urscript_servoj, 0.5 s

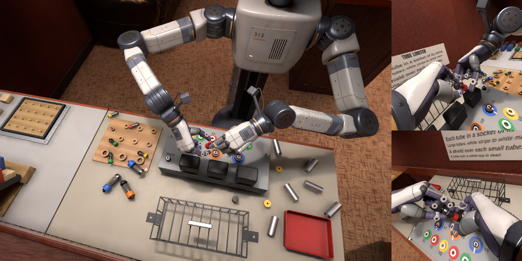R joints 82 62 -77 104 105 -50 46, 553 -155 213, -24 69 -68, 97 17 -17, 19, tips 15 24 125, 15 71 125, 7 44 68, -10 40 60, -22 40 53. L joints 67 22 -64 106 42 -47 57, 553 -130 230, 12 -62 -77, -77 43 -47, 6, tips 15 -32 124, 15 -63 125, 7 -44 66, -10 -40 58, -21 -40 53. Torso joints 666. Base. Camera 837 -103 854, -45 -14 -88, -23 97 -4
servoj([1.4358, 1.0740, -1.3476, 1.8109, 1.8406, -0.8659, 0.7984]) # right
rq_move(205) # right
set_thumb([0.015, 0.024, 0.125]) # right
set_index([0.015, 0.071, 0.125]) # right
set_middle([0.007, 0.044, 0.068]) # right
set_ring([-0.010, 0.040, 0.060]) # right
set_little([-0.022, 0.040, 0.053]) # right
servoj([1.1623, 0.3780, -1.1217, 1.8585, 0.7322, -0.8120, 0.9973]) # left
rq_move(238) # left
set_thumb([0.015, -0.032, 0.124]) # left
set_index([0.015, -0.063, 0.125]) # left
set_middle([0.007, -0.044, 0.066]) # left
set_ring([-0.010, -0.040, 0.058]) # left
set_little([-0.021, -0.040, 0.053]) # left
set_torso([0.666])
set_base([0.000, 0.000, 0.0000])

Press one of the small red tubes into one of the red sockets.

servoj([1.4020, 1.1679, -1.2781, 1.7348, 1.9801, -0.9657, 0.5625]) # right
rq_move(204) # right
set_thumb([0.015, 0.023, 0.125]) # right
set_index([0.015, 0.070, 0.125]) # right
set_middle([0.006, 0.043, 0.075]) # right
set_ring([-0.010, 0.040, 0.065]) # right
set_little([-0.021, 0.040, 0.058]) # right
servoj([1.1841, 0.3839, -1.1530, 1.8571, 0.7862, -0.7974, 0.9327]) # left
rq_move(255) # left
set_thumb([0.016, -0.043, 0.121]) # left
set_index([0.017, -0.052, 0.122]) # left
set_middle([0.007, -0.045, 0.063]) # left
set_ring([-0.010, -0.041, 0.057]) # left
set_little([-0.021, -0.040, 0.052]) # left
